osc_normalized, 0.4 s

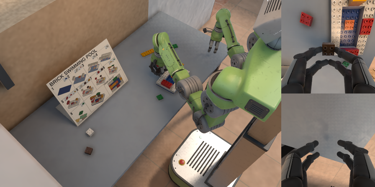R 371 -423 70, 0 0 -100, 39 -92 0, 50, tips 19 -33 147, 18 33 147, -18 33 147, -18 -33 146. L 516 -20 83, -1 1 -100, -100 -3 0, 26, tips 19 21 147, 18 -21 146, -18 -5 142, -18 7 142. Base. Camera -11 787 1249, 36 -44 -82, -77 -64 0

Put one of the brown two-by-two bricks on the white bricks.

[0.000, -0.002, -0.001, 0.000, 0.000, 0.000, 0.21, 0.000, 0.000, 0.000, 0.000, 0.000, 0.000, 0.000, 0.000, 0.000, 0.000, 0.000, 0.000, -0.121, -0.348, -0.138, -0.009, 0.000, 0.066, 0.83, 0.000, 0.000, 0.000, 0.000, 0.000, 0.000, 0.000, 0.000, 0.000, 0.000, 0.000, 0.000, 0.000, 0.000, 0.000]
